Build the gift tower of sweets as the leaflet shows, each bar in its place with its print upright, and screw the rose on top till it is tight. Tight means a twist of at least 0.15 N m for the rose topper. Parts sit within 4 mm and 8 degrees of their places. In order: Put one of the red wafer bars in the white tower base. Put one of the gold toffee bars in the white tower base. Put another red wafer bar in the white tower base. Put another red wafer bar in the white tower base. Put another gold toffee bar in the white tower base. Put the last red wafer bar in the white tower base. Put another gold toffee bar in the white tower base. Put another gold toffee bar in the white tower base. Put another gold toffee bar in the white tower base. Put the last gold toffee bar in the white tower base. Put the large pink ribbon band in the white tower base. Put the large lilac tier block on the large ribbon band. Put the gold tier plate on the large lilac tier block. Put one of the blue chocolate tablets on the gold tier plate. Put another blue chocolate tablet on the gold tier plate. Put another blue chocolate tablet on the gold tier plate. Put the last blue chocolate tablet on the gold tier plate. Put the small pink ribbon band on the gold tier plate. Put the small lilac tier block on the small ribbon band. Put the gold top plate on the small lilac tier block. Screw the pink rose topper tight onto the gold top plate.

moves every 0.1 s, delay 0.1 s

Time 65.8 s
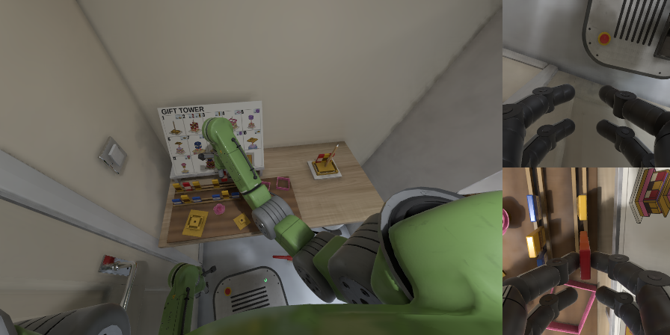C553 R473644356499600509487491599004t518489647i518510647m482516647r482484646e516616295 L444727261500600500543500410021t518518646i518482647m482482647r482518647e457628194 E486553

R501488500
hold
hold
R500499499
R502498499
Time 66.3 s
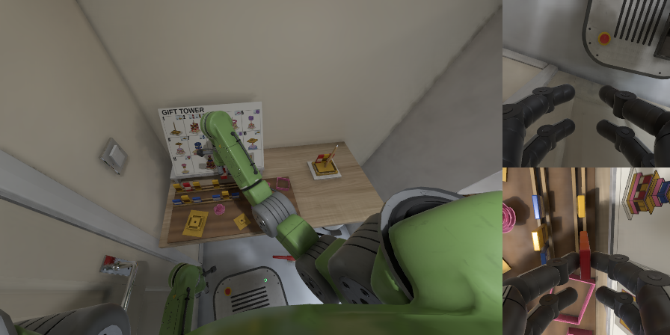C553 R473642356499600508487491599004t518489647i518510647m482516647r482484646e516612295 L444728261500600500543500410021t518518646i518482647m482482647r482518647e457629194 E486553

R512493498
R525490498
R540494500
R551502502
R556505505
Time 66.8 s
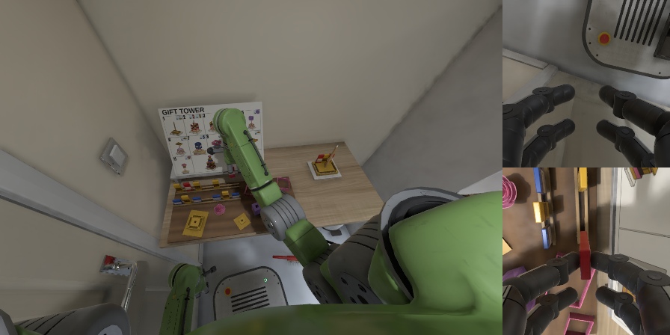C553 R489640357498600509487491599004t518489647i518510647m482516647r482484646e525612292 L444728261500600500543500410021t518518646i518482647m482482647r482518647e457629194 E486553

R557505507
R556504508
R556503508
R556500509
R556499510499500499500
